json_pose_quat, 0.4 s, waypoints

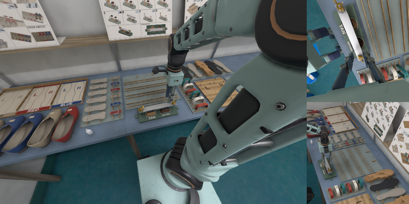R 355 -67 125, 0 1 -100, 100 -9 0, 34. Base. Camera -5 116 552, 62 -16 -77, -25 -97 0
{"arm": {"position": [0.355, -0.067, 0.125], "rotation": [0.001, -0.740, -0.673, -0.003], "gripper": 0.034}, "base": [0.000, 0.000, 0.000]}

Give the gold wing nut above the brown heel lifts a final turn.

{"arm": {"position": [0.356, -0.101, 0.100], "rotation": [-0.001, -0.502, -0.865, -0.002]}}
